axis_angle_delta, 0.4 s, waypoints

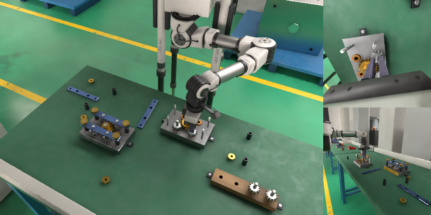R 640 149 73, 0 0 -100, 100 -8 0, 11. Base. Camera 1297 241 887, -65 -22 -73, -31 95 -1

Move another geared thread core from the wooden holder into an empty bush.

position: 0.0 0.0 -0.1; rotation: 0.00 0.03 1.00 0.5; gripper: 2.6
